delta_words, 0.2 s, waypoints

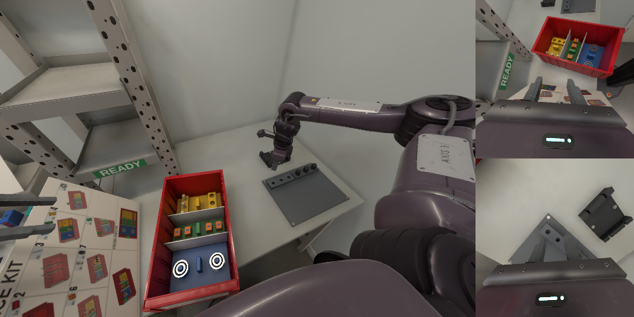R 165 516 477, -3 100 8, 32 -7 94, 36. L -387 310 147, 46 77 45, 46 23 -86, 50. Base. Head -24 45. Camera 645, 0 71 70, 100 0 0

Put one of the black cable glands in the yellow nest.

R right 60 down 10 away 20 tipnear 2 ccw 5 tipright 3 L left 1 tipaway 0 B500500500 E501500
